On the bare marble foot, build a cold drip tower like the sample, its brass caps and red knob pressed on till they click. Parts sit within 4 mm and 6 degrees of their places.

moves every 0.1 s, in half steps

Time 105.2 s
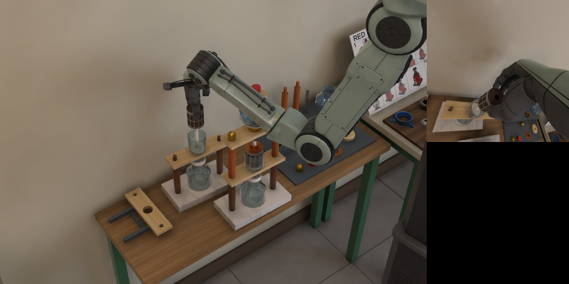C543 R481790601500600501485499599041t519525649i531585650m508586650r487551568e561760532

R500510500
R500510500
R500510500
R500510500
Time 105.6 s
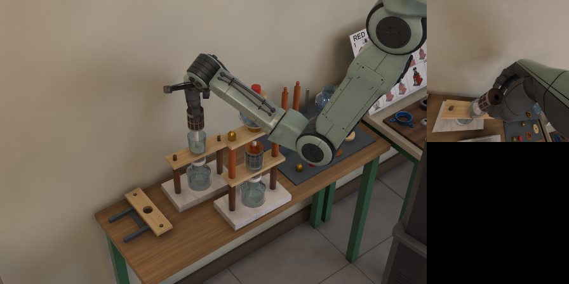C543 R481792601500600501485499599041t519525649i531585650m508586650r487551568e562760532

R500510500
R500510500
R500510500
R502510501
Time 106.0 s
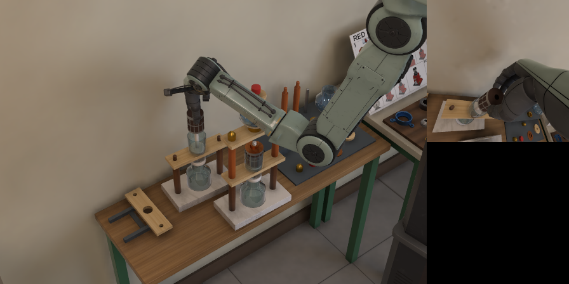C543 R481795602500600501485499599041t519525649i531585650m508586650r487551568e562760532

R502512501
R500512500
R500510500
R500510500
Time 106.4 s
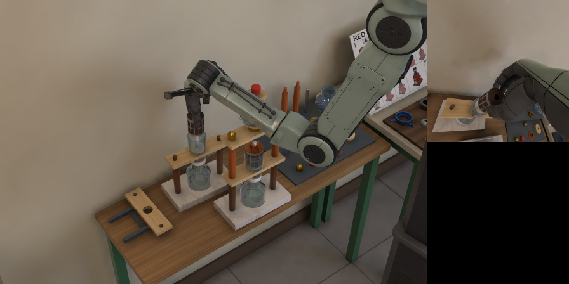C543 R481797602500600501485499599041t519525649i531585650m508586650r487551568e563761531

R500510500
R500510500
R500510500
R501512498
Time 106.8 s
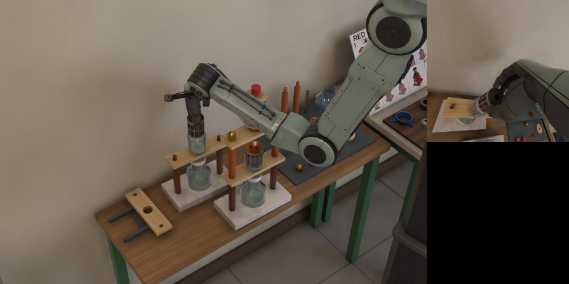C543 R481800602500600501485499599041t519525649i531585650m508586650r487551568e563761531

R501510498
R500510500t502516497r500501500
R500510500
R502510501
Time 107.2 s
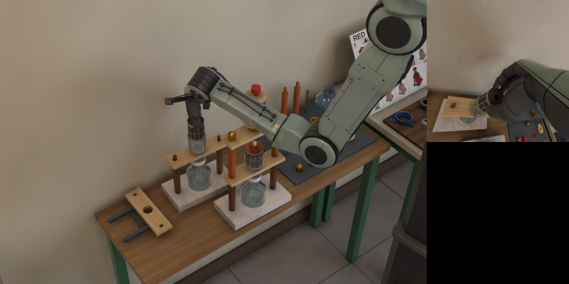C543 R481803602500600501485499599041t520525649i531585650m508586650r487551567e564761531

R500510500
R500510500
R500510500
R500510500
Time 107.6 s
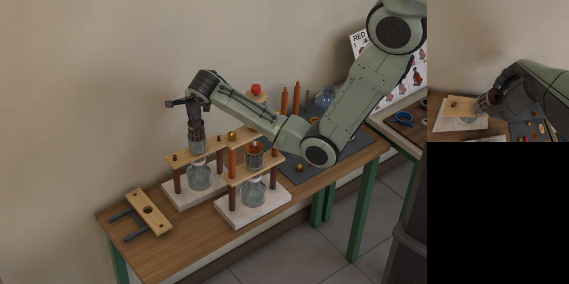C543 R481805602500600501485499599041t520525649i531585650m508586650r487552567e564761531

R500510500
R500510500
R500510500
R500510500
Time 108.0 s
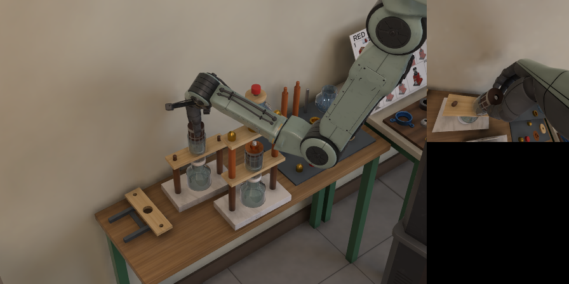C543 R481808602500600501485499599041t520525649i531585650m508586650r487552567e565761530

R500510500
R500510500
R500512500
R500512500
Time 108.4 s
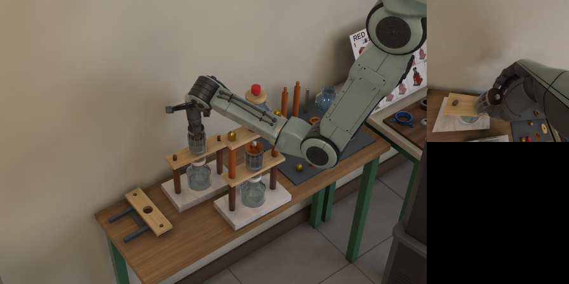C543 R481810602500600501485499599041t520525649i531585650m508586650r487552567e565761530

R502510501
R502510501
R500510500
R500510500
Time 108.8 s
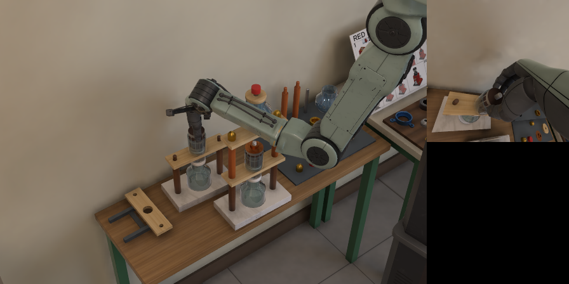C543 R481813602500600501485499599041t520525649i531585650m508586650r487552567e565761530

R500508500
R500504500
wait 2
Rt501511498i499495499m500495498
R500500500t500502500i500499500m500499500
Rt500499500i500501500m500501500
hold
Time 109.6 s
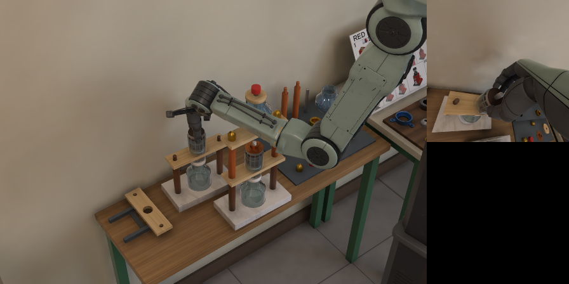C543 R481814602500600501485499599044t520523649i531586650m508586650r487552567e565761530

Rt500499500i500501500m500501500
R500498500i500501500m500501500
Rt500497500i500504500m500504500
Rt500494500i500507500m500507500r500498504
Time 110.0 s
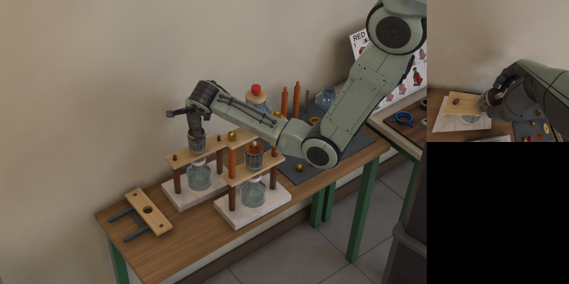C543 R481814602500600501485499599046t520522649i531588650m508588650r487552567e565761530

R500494500t500495500r500499506
R500486500t500498500r500499506
R500472500r500499507
R500462500r500499506
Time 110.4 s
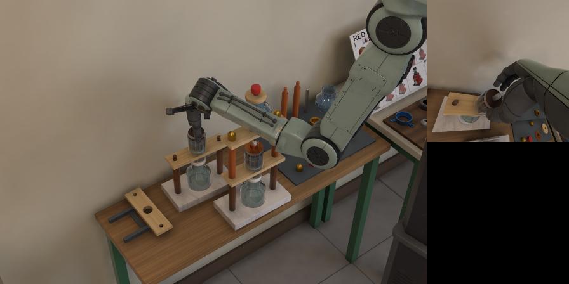C543 R481810602500600501485499599057t520518649i531594650m508594650r487550575e565761530

R500472500r500499505
hold
hold
hold
Rt500499500i499502500m500499499
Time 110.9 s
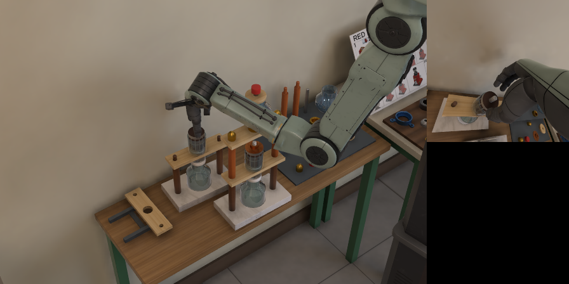C543 R481807602500600501485499599057t520518649i531594650m508594650r487549580e565761531

Rt499493501i497509502m499487494
Rt500482501i494520501m498469476
Rt500474499i492522499m499462455
Rt501477498i493520497m501474450
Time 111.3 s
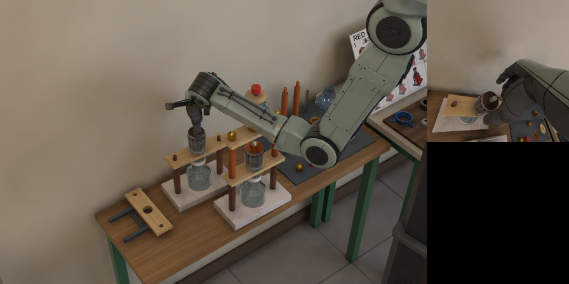C543 R481807602500600501485499599068t519501650i525613651m506563624r487549580e564761531

Ri494512497
Rm501499487
Rm500500495
Rt499499500
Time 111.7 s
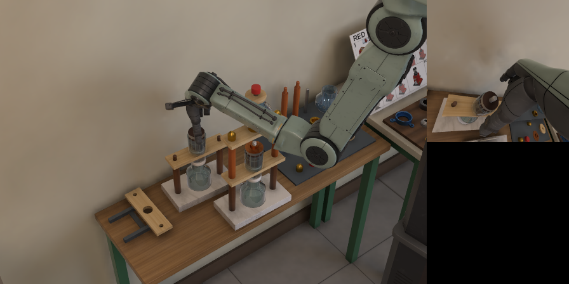C543 R481807602500600501485499599081t520488648i519623649m508553591r487549580e564761531

hold
hold
hold
R517488508500502500500t500504501i500496501
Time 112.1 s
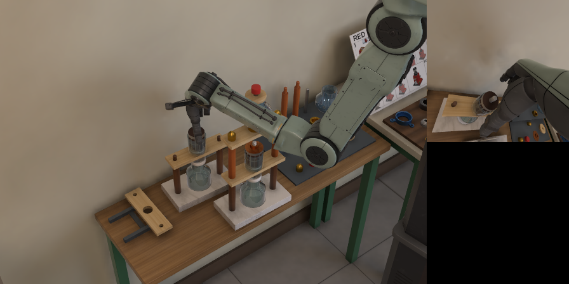C543 R481807602500600501485499599082t519487647i519623649m508553589r487549580e564761531

R537476518498506499500t500508501i500493501
R558464526498508499500t500511501i500491500
R575456534497508498500t500511501i500493499
R582456537496510499500
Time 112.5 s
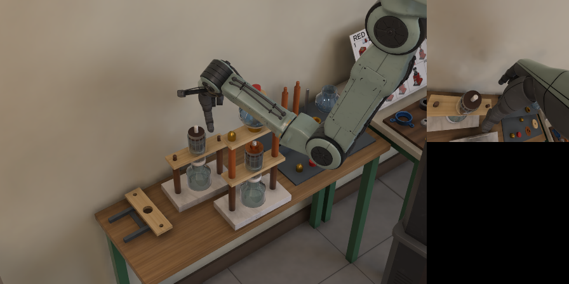C543 R493799607501600499490501599065t519498650i520611651m508553589r487549580e569762531

R585460540497510498500t500505499i500495499
R588474539497512498500t500503498i500493500
R591486542498512499500t500506499i500490495
R593500540500512497500t500508499i500490490
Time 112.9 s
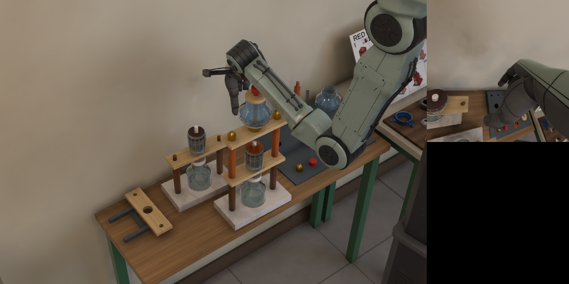C543 R513793616501600497498503600053t519505649i520602649m508553589r487549580e575763531

R592516537500514497500t500508496i501490485
R588532537501514498500t501510488i502491485
R585544534504514498500t502511483i502491491
R578554529504514498500t502509484i501497496
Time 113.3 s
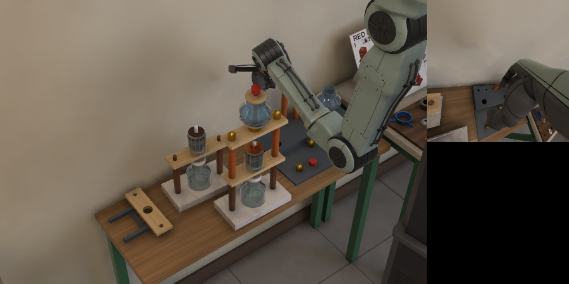C543 R533799624501600497509503600033t521519638i522588631m508553589r487549580e582765528

R575564527504514498500t501508491i500497499
R573568526506512499500t501504497i501496500
R572570524504512501500
R570570523504512501500t500501500i500498500
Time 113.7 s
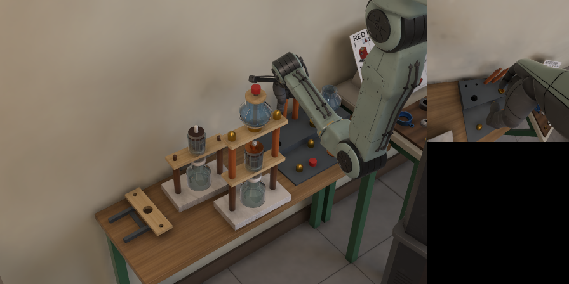C543 R549814630501600499519501598024t522525629i523584631m508553589r487549580e587765524

R571570522506510499500t500502500
R570570520506508499500t500501500i500499500
R570572520506506499500t500502499i500497499m500500499r500500499
R571572519504506498500t500501500i500499500m500499500r500499500
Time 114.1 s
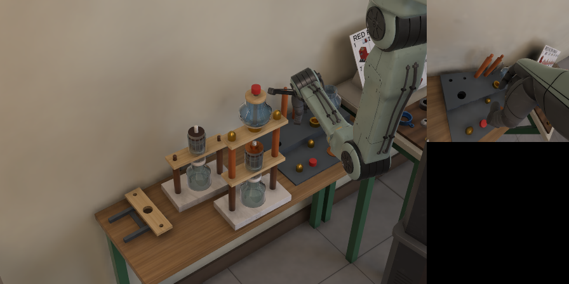C543 R565829635500600501525499597021t522527629i523582630m508553589r487549580e589766522

R571572516503504500500t500502500i500501500m500500501
R570572513m500500501r500500501
R572574512503500500500
R569574512504498498500
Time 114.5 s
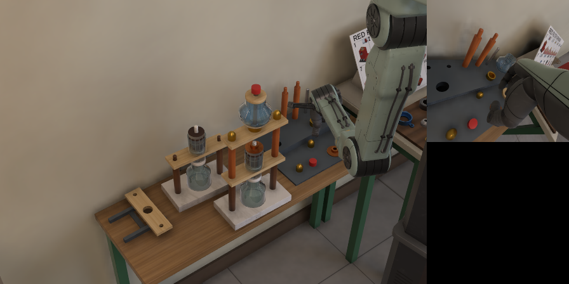C543 R581845638500600502526498596019t522529629i523583630m508553590r487548580e590765525

R569574512
R567572511
R560568510503498500500
R539558505
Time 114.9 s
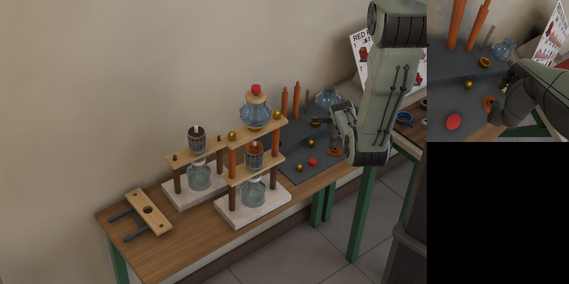C543 R596861641500600503525497597019t522529629i523583630m508553590r487548580e591764533

R516542502
R504520501
hold
hold
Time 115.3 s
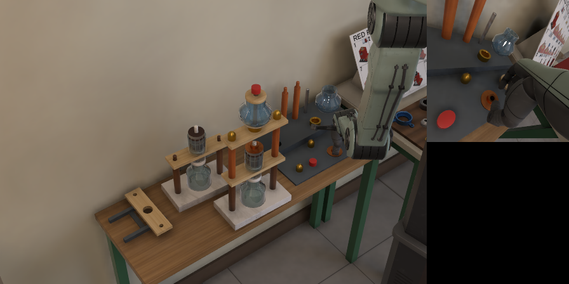C543 R598867641500600504525496597019t522529629i523583630m508553590r487548580e592764537

R499520502501500498500
R499538502
R499538502
R499532502
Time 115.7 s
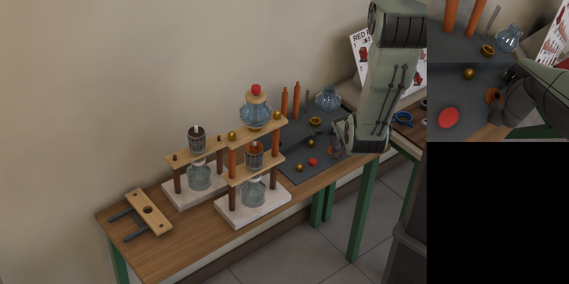C543 R598872641501600504525495597019t522529629i523583630m508553590r487548580e592762542

R500518500
hold
R501504496
hold
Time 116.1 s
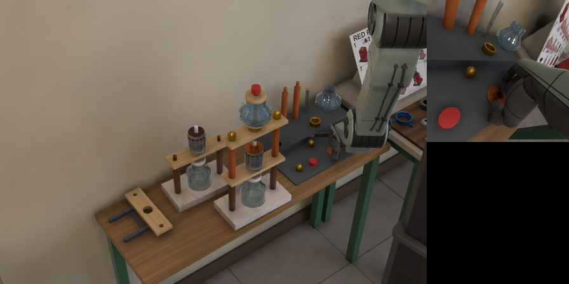C543 R598875642501600505525495597018t522530628i523583630m508553590r487548580e592761545

Rt500500501i500498500
Rt500504501i500495500
hold
Ri500495500
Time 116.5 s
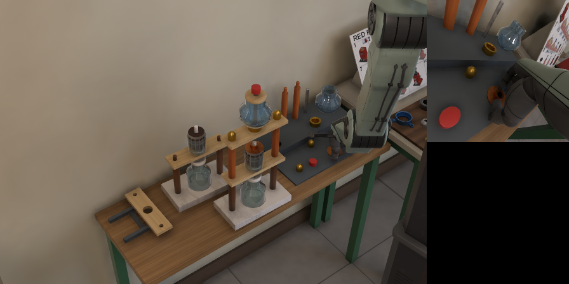C543 R598875641501600504525495597013t522533628i523579630m508552590r487548580e592762545

Ri500495500
hold
Rt500502501i500495501
Rt500503501i500501500
Rt500499501i500499500
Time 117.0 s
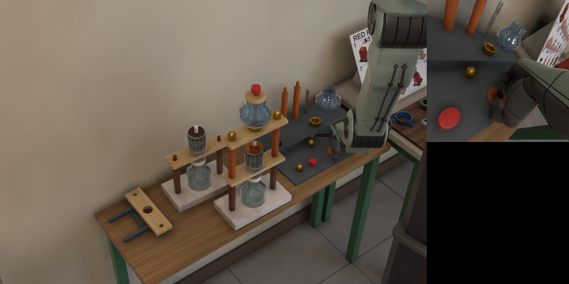C543 R598875642501600505525495597009t522536628i523576631m508552590r487548580e592762545

Rt501500499i501497498m500500499r500500499
Rt501502499i501494498m500500496r500500496
Rt501504499i501494498
R501500498m500500496r500500496
R501478498t500504499i501494498m500500496r500500497
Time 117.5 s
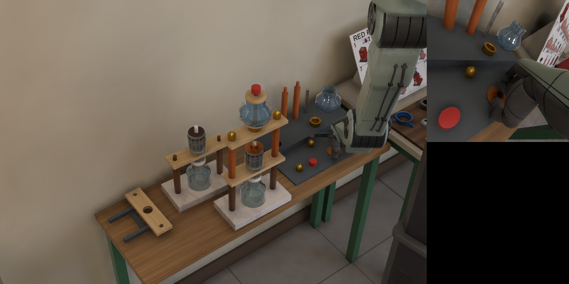C543 R598875642501600505525495597008t523536628i524574630m508553586r487548577e592762545

R500454500t500505499m500500496r500500497
R499436502501500498500t500502499i500497499m500500496r500500497
R498426499m500500496r500501497
R498420499t500503499i500496499r500501497
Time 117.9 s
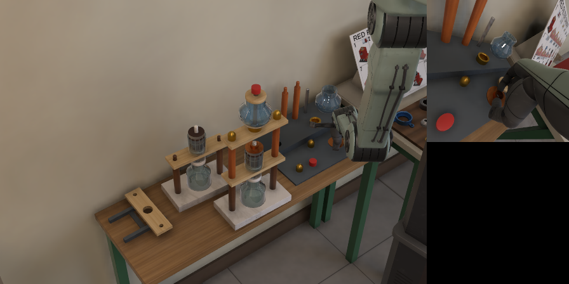C543 R598862642502600505525495597009t522536629i524574631m508553580r487549572e592764533

R499412502i501495498m500501497
R499402502t500504498r500501498
R496396499i501494497m500501498r500501498
R492394497t501505498
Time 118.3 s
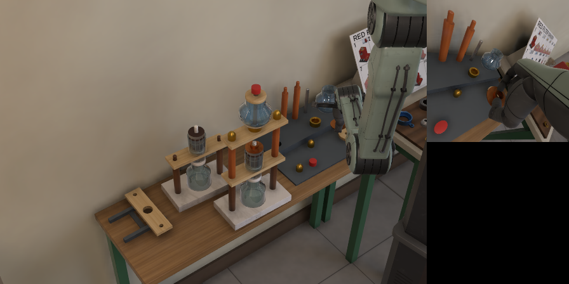C543 R598841642502600505525495597009t522536628i524574631m508554577r487550569e591765524

R483396492m500500499r499501498
R470398490
R454408485
R441418482
